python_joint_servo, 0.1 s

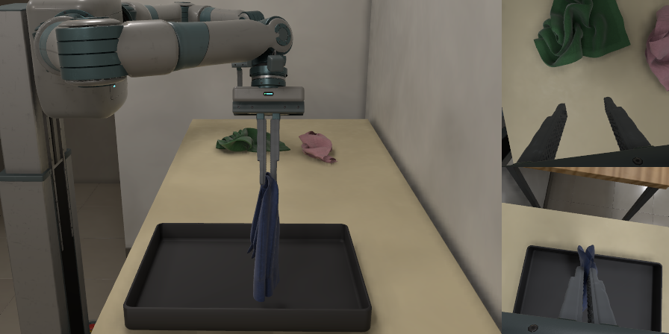R joints 106 69 -104 113 -101 103 -48, 517 -520 276, 0 -37 -93, -100 1 0, 7. L joints 81 75 -82 123 88 -91 142, 462 420 205, 0 0 -100, 100 8 0, 60. Torso joints 767. Base. Camera 516 -1547 653, -3 94 -33, 100 3 -1
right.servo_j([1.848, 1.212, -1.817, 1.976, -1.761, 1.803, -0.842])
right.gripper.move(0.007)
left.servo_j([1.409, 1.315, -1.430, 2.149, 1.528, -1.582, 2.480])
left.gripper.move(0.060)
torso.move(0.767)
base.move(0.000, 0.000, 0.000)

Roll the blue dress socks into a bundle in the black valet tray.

right.servo_j([1.848, 1.212, -1.817, 1.976, -1.760, 1.803, -0.840])
right.gripper.move(0.005)
